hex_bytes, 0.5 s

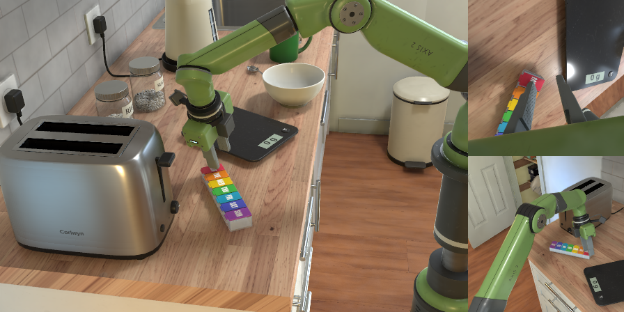R -60 622 997, 11 94 32, 46 -34 82, 37. Camera 663, -3 53 85, 100 5 0

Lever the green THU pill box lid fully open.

7014C4700A8FA588CDA4E
